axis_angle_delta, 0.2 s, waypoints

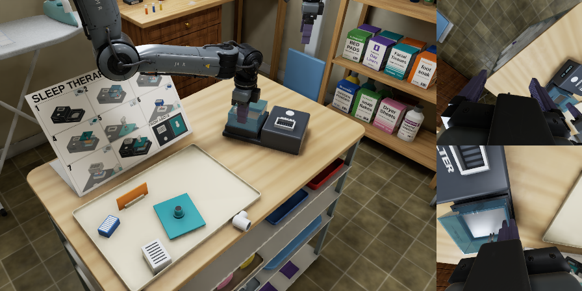R 368 -45 85, -1 -1 -100, -24 -97 1, 2. L 557 319 226, 0 0 -100, 0 -100 0, 94. Base. Camera 416 -949 742, -10 75 -65, 99 15 1

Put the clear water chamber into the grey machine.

right position: 0.0 0.0 -0.5; rotation: 0.61 -0.70 -0.38 0.1; gripper: 0.0
left position: 0.0 0.0 0.0
base: 0.0 0.0 0.0
